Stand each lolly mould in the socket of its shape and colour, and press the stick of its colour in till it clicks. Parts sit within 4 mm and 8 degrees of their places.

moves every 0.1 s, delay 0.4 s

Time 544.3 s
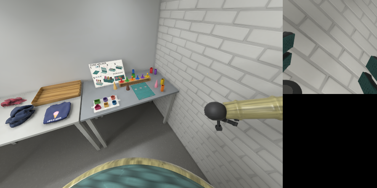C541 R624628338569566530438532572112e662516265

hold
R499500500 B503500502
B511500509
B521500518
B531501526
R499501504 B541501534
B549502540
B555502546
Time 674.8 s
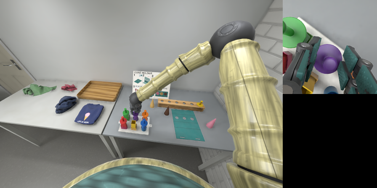C541 R486660376492594534597500523042e575522343

R511451501500504500500e519470477
R519453503500504500500e524472475
R531461505500505500500e532478475
R540472506499506500500e538486476
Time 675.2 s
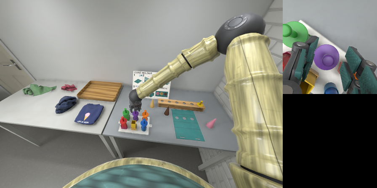C541 R486652376492594534598500522050e577516339

R547484508499506500500e540493479
R551495509500506500500e539499482
R553504508500506499500e537503485
R552509508500507499500e534506486
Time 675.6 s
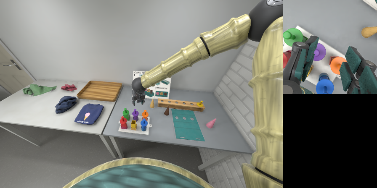C541 R495632378495593535599500515050e588504329

R551510508500507500500e532508486
R551511508500507500500e532509486
R552511508500507499500e531509486
R551512508500507499500e529510486
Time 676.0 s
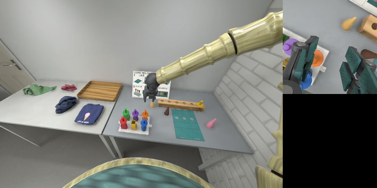C541 R513628381497594535600501508050e605503320

R551511508500507499500e528510485
R551511508500507500500e527510484
R551511508500508500500e526511485
R551511507500508499500e525512485
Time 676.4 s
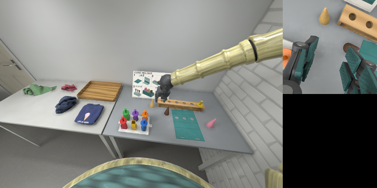C541 R536633384500594535600501497050e620507314

R552511508500507499500e524512485
R551511508500507500500e523512485
R551511507500507500500e521512485
R551511507500507499500e520513486
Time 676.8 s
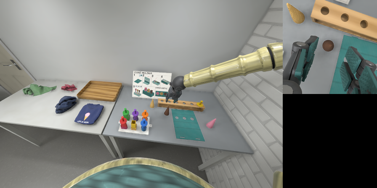C541 R561639388504594534599501485050e632512307

R550511508500507499500e519513486
R551511508500506499500e518513487
R551511508500506500500e517513487
R552511508500506500500e516513488
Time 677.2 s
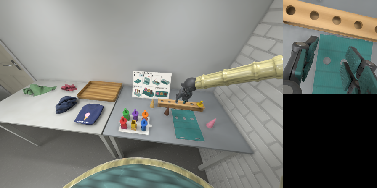C541 R584644392508594533597501475050e643517300

R551511507500506499500e514514490
R550511507500505499500e513514490
R547510507500505500500e512514491
R544509507500504500500e510513494
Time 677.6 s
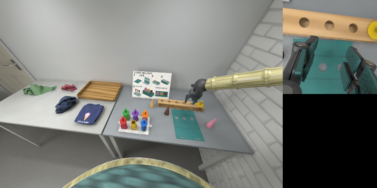C541 R606649395511594532594501466050e651523294

R535507505500503499500e508510495
R523505503
R511502502
hold
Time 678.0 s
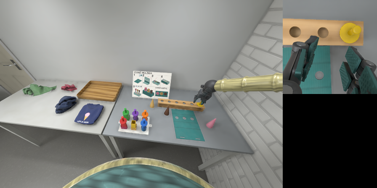C541 R628654398513594531591501458050e657529290

hold
hold
hold
hold
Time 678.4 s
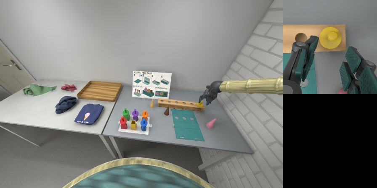C541 R639656400515594530590500456050e660533288

R499499499
R498498499
hold
hold
hold
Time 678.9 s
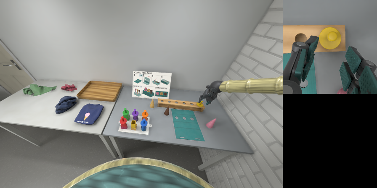C541 R640656400515594530590500456050e660533288

R503507507
R507515515
R509523521
R509527521e494519522
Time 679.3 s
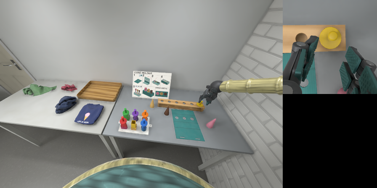C541 R639656400515594530590500456050e660533288

R507524515e496518517
R504517508
R501508503
hold
